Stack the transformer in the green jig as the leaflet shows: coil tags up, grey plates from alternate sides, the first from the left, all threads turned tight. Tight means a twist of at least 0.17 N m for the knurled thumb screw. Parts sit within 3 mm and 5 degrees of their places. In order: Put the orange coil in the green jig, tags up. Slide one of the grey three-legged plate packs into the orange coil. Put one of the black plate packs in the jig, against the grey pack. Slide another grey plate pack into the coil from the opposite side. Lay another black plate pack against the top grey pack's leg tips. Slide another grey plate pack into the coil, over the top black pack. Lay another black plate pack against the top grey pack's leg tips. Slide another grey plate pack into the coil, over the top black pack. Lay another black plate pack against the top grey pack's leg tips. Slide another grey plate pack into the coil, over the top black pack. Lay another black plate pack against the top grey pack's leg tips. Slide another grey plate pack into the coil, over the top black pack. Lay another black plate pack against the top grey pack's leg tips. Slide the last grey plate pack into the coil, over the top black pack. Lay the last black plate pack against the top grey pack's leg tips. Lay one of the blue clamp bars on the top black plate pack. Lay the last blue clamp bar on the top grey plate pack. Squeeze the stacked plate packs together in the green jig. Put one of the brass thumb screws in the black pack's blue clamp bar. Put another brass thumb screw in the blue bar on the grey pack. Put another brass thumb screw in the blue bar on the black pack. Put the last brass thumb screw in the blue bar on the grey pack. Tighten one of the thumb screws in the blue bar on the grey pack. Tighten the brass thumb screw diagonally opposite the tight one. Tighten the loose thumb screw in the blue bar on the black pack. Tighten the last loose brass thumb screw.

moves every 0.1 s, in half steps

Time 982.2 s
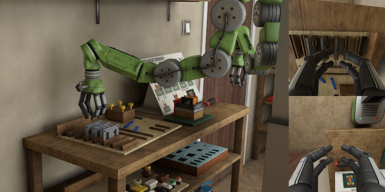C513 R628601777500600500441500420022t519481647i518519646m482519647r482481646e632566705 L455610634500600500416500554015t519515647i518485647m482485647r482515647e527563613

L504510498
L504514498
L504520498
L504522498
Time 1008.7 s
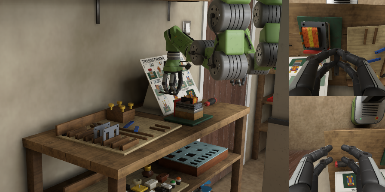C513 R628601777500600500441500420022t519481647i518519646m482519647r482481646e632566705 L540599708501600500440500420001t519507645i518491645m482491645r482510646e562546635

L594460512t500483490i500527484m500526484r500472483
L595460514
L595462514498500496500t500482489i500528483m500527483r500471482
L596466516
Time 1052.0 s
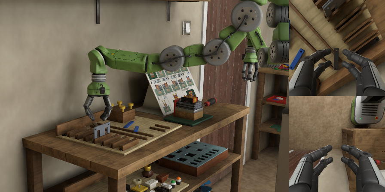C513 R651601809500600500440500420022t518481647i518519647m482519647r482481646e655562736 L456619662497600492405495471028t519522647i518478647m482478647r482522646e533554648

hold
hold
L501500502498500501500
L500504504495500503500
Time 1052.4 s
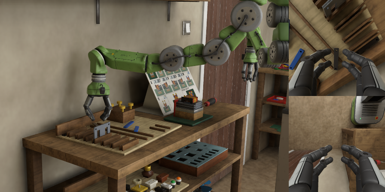C513 R651602810500600500440500420022t518481647i518519647m482519647r482481646e655562736 L456619662497600492405495471028t519522647i518478647m482478647r482522646e533554648

L500508509494500505500
L499512512492502506500
L499518512491502505500
L498520510492502506500
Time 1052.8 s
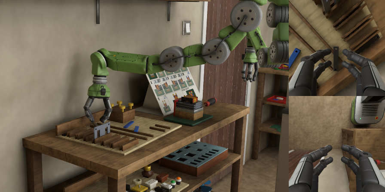C513 R651602810500600500440500420022t518481647i518519647m482519647r482481646e655562736 L455622664494599486405490472028t519522647i518478647m482478647r482522646e533554651

L501520506496500505500
L503518501
L502512499
L502508499
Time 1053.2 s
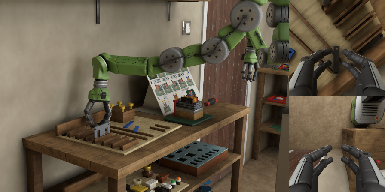C513 R651602810500600500440500420022t518481647i518519647m482519647r482481646e655562736 L455627665492598483405487472028t519522647i518478647m482478647r482522646e533556652

hold
hold
hold
Lt500496500i500504500m500504500r500497500
Lt500495500i500506500m500505500r500496500
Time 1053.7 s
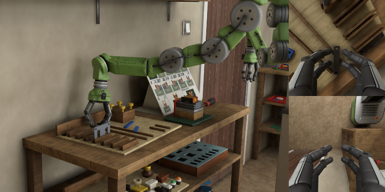C513 R651602810500600500440500420022t518481647i518519647m482519647r482481646e655562736 L455627665492598484405487472026t519521647i518478647m482479647r482521646e533556652

Lt500495500m500506500r500496500
Lt500495500i500506500m500506500r500496500
Lt500495500i500506500m500506500r500496500
Lt500495500i500506500m500506500r500496500
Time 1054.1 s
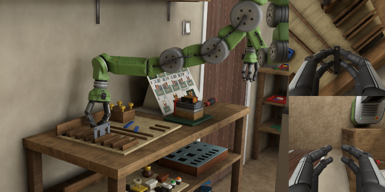C513 R651602810500600500440500420022t518481647i518519647m482519647r482481646e655562736 L455627665492598484405487472011t519513647i518486647m482486647r482516646e533556652

Lt499500500i500501499m500501499r500496500
Lt500501500r500496500
L501500497t500494498i500510496m500510496r500492497
hold
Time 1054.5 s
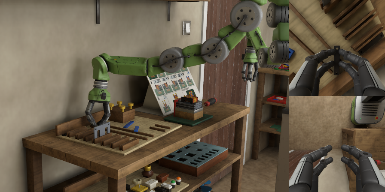C513 R651602810500600500440500420022t518481647i518519647m482519647r482481646e655562736 L455627665492598484405487472003t518510646i518491645m482489646r482512646e533556652

Lt500494498
hold
Lt500496498i500507497m500508497r500494497
Lt500495498i500508497m500509497r500493497
Li500510496m500510496r500491497
R501498497 Lt500493497i500511495m500511495r500490496e496482502
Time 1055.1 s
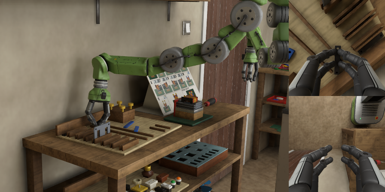C513 R651602810500600500440500420022t518481647i518519647m482519647r482481646e655562736 L455627665492598484405487472001t518509646i518492645m482492645r482512645e533556652

L501496497t500492496i500512494m500513494r500488495
L501488497t500491496i500513494m500514494r500487495
L502478499i500515493m500515493r500486494
L504466500t500490495i500516492m500516492r500484493
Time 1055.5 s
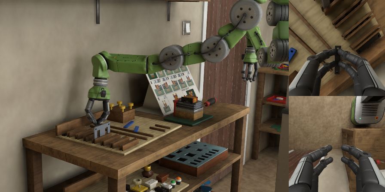C513 R651602810500600500440500420022t518481647i518519647m482519647r482481646e655562736 L455624665492598484405487472001t519509646i518493645m482492645r482512646e533553652

L507454501500498500500t500488494i500517491m500517491r500483492
L516448505500494500500i500518491m500518491r500482491
L528440515502490499500t500487493i500519490m500519490r500480490
L540438522504486498500t500486493i500520489m500520489r500479490
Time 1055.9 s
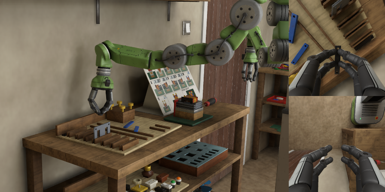C513 R651601810500600500440500420022t518481647i518519647m482519647r482481646e655562736 L459612668492598484406487467001t519509646i518493645m482492645r482512646e536552652

L557438532506482499500t500485492i500521488m500522488r500478489e532498506
L569440539506478499500t500484492i500523487m500523487r500477488
L576444542505476497500t500483491i500524486m500524486r500476487
L579448545506476495500i500525485m500525485r500475486
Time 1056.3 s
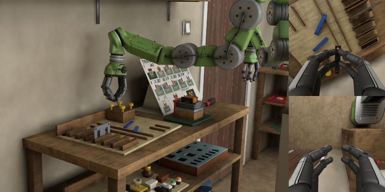C513 R651602810500600500440500420022t518481647i518519647m482519647r482481646e655562736 L474599677494599488413489452001t519509646i518493645m482492645r482512646e546551653

L583452547507476496500t500482490i500526484m500526484r500473485
L583460547505476497500t500481489i500527483m500527483r500472484
L585470548504478495500
L585484548506478495500
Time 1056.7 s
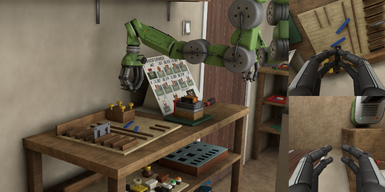C513 R651602810500600500440500420022t518481647i518519647m482519647r482481646e655562736 L492591688497600491423492437001t519509646i518493645m482492645r482512646e558547654

L583506547507476496500
L576528542507476496500
L563554535507476496500
L548572527507476496500
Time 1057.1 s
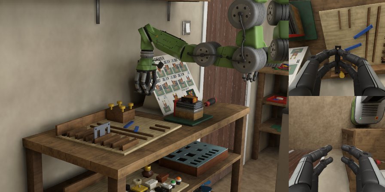C513 R651602810500600500440500420022t518481647i518519647m482519647r482481646e655562736 L508600697499600496435496424001t519509646i518493645m482492645r482512646e568550653

L531580516505480497500
L520580508506482499500
L511568503504486500500
L506550499504492500500
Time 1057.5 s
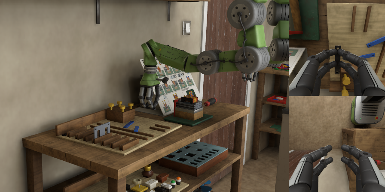C513 R651602810500600500440500420022t518481647i518519647m482519647r482481646e655562736 L511616699500600499445499416001t519509646i518493645m482492645r482512646e571557652

L504534498
L503526496
L501522497500500500500
L501520497
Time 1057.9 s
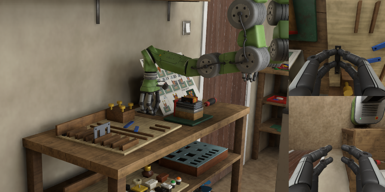C513 R651602810500600500440500420022t518481647i518519647m482519647r482481646e655562736 L511622699501600500446500416001t519509646i518493645m482492645r482512646e572560651

L499518498
L501520497e500514500
L502520499e500516500
L502518499
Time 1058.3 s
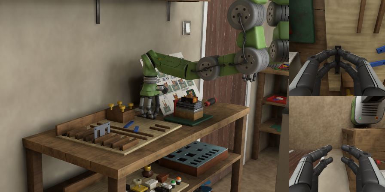C513 R651602810500600500440500420022t518481647i518519647m482519647r482481646e655562736 L512627699501600500446500416001t519509646i518493645m482492645r482512646e572563651

L501514497
L501512497
L501510497
L501506497
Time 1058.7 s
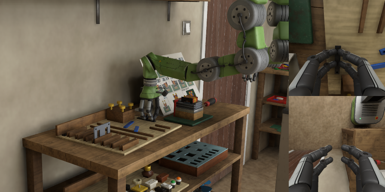C513 R651602810500600500440500420022t518481647i518519647m482519647r482481646e655562736 L511629699500600500445500416001t519509645i518492645m482492645r482512646e572564651

hold
hold
hold
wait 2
L501498497
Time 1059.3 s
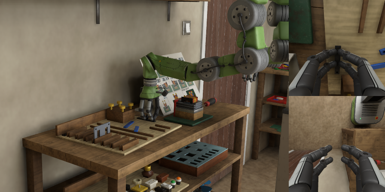C513 R651602810500600500440500420022t518481647i518519647m482519647r482481646e655562736 L511629699501600499446500416001t519509645i518492645m482492645r482512646e572564652

hold
hold
L501500497
hold
Lt500483491i500525485m500525485r500474486
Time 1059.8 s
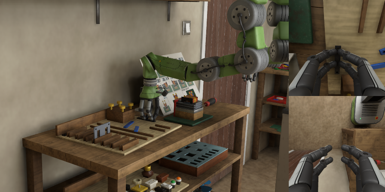C513 R651602810500600500440500420022t518481647i518519647m482519647r482481646e655562736 L511629699500600500446500416001t519509645i518492645m482492645r482512646e572564651

Lt500492496i500513493m500513493r500485493
Lt500505500i500495499m500495499r500501499
Lt500511501i500488501m500488501r500508501
Lt500512502i500486502m500486502r500509501
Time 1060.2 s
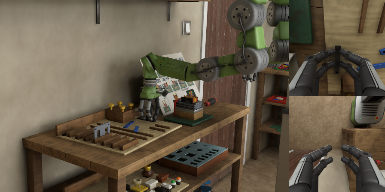C513 R651602810500600500440500420022t518481647i518519647m482519647r482481646e655562736 L511629699501600499446500416015t519516646i518486645m482486645r482515646e572564651

Lt500508501i500490502m500490502
Lt500502500i500496501m500496501r500503501
hold
Lm500501500
Li500501500m500501500
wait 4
L500500496
